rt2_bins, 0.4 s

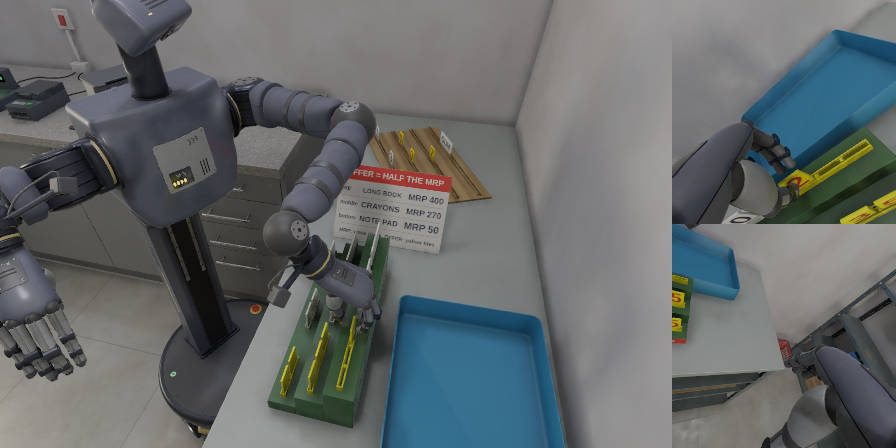R 370 -360 1154, 0 0 -100, 98 -17 0, 96, tips 15 -12 123, 21 106 124, 4 106 125, -13 107 122, -28 104 102. L 606 -2 1021, 1 6 -100, -88 -47 -4, 16, tips 15 -31 125, 24 -62 125, 7 -62 126, -10 -41 63, -22 -40 57. Base. Camera 884 -344 1641, -51 55 -66, 74 67 -1

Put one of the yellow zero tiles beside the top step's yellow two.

0 128 128 128 128 128 128 0 128 128 128 128 128 128 128 128 128 128 128 128 128 128 128 114 156 184 126 128 135 212 128 128 128 128 128 128 128 128 128 128 128 129 129 128 129 128 128 128
